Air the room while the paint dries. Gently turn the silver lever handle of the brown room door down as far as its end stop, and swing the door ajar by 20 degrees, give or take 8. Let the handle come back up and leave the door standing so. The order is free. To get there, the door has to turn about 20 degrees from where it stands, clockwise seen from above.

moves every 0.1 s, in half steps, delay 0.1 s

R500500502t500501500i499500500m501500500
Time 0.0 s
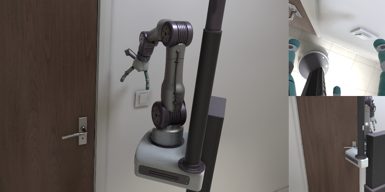C522 R501613586483590541592500539119t500431623i559534623m441534623e531547513

R488510501502492498500t500512500i490494500m510494500
R470528499504482498500
R453542494506472495500t500511500i491495500m509495500
R443548491508466495500t500507499i491495499m509495499
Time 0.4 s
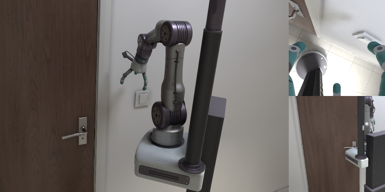C522 R498617586481589541589498546102t500442624i550529624m450529624e531547514

R439550490510464495500t500506500i491495500m509495500
R439550488510462495500t500505500i491495500m509495500
R440550486510462495500t500505500i490494500m510494500
R440550484510464495500t500506500i490494500m510494500
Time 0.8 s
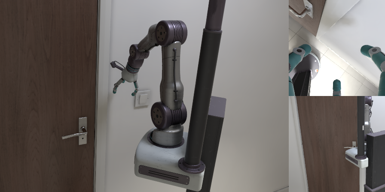C522 R485628584474587541572490569081t500450623i540523623m460523623e526548521

R440548482510464495500t500507500i490494500m510494500
R442548479512464495500t500508500i491495500m509495500
R444548477512464495500t500508500i495497500m505497500
R446548477512464497500t500508500i496498500m504498500
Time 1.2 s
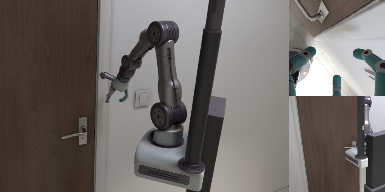C522 R474638580467585540552482583059t500459623i529517623m471517623e519550527

R445546475512464497500t500501499i497498499m503498499
R447546475514464497500t500509498i487492496m513492496
R449544475514464497500t500505500i499500500m501500500
R452544476514464497500
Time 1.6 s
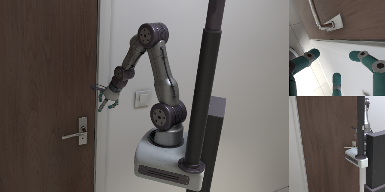C522 R464647576459583539530472591042t500467622i522512622m479512622e510553532

R455542474514466497500t500502501
R457542474516466497500
R458540476516466497500
R460538478518466496500
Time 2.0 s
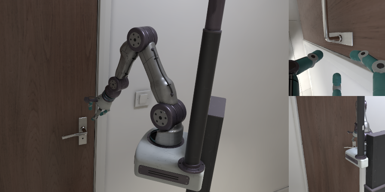C522 R455655571453580537506461592048t500469623i527515623m473515623e501558535

R462538477518466496500
R464536477518466496500
R466534481520468496500
R468532485520468496500
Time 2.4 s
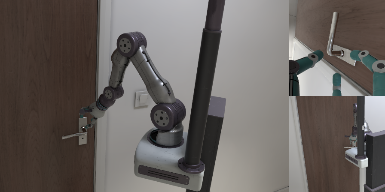C522 R448662568448577535487451586048t500469623i527515623m473515623e494563537

R471532487522470496500
R475530490522470496500
R477526494524470496500
R480522498524472498500
